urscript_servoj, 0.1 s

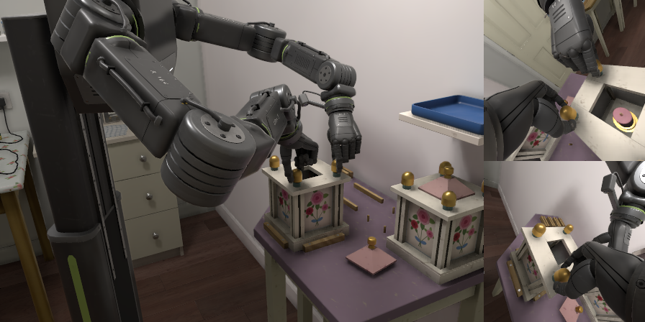R joints 54 44 -82 125 43 -58 27, 392 -38 178, -1 -2 -100, 56 83 -2, 14, tips 12 21 104, 13 59 105, 6 37 61, -8 34 53, -19 33 48. L joints 71 30 -90 91 92 -49 -34, 489 9 178, 0 3 -100, -6 100 3, 13, tips 13 -22 104, 13 -59 105, 6 -37 62, -8 -34 55, -18 -33 49. Torso joints 849. Base. Camera 352 -877 555, -8 92 -37, 100 6 -6
servoj([0.9391, 0.7726, -1.4270, 2.1854, 0.7507, -1.0046, 0.4758]) # right
rq_move(211) # right
set_thumb([0.012, 0.021, 0.104]) # right
set_index([0.013, 0.059, 0.105]) # right
set_middle([0.006, 0.037, 0.061]) # right
set_ring([-0.008, 0.034, 0.053]) # right
set_little([-0.019, 0.033, 0.048]) # right
servoj([1.2337, 0.5322, -1.5785, 1.5844, 1.6005, -0.8480, -0.5862]) # left
rq_move(214) # left
set_thumb([0.013, -0.022, 0.104]) # left
set_index([0.013, -0.059, 0.105]) # left
set_middle([0.006, -0.037, 0.062]) # left
set_ring([-0.008, -0.034, 0.055]) # left
set_little([-0.018, -0.033, 0.049]) # left
set_torso([0.849])
set_base([0.000, 0.000, 0.0000])

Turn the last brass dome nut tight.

servoj([1.0817, 0.7554, -1.4949, 1.9934, 1.3825, -0.8777, -0.4208]) # right
rq_move(209) # right
set_thumb([0.013, 0.020, 0.105]) # right
set_middle([0.006, 0.037, 0.063]) # right
set_ring([-0.008, 0.034, 0.055]) # right
set_little([-0.018, 0.033, 0.050]) # right
servoj([1.1657, 0.5868, -1.5591, 1.8130, 0.9360, -0.8484, 0.4263]) # left
rq_move(208) # left
set_thumb([0.012, -0.020, 0.105]) # left
set_index([0.013, -0.060, 0.105]) # left
set_middle([0.006, -0.037, 0.061]) # left
set_ring([-0.008, -0.034, 0.056]) # left
set_little([-0.018, -0.033, 0.050]) # left
set_base([0.000, 0.000, 0.0001])
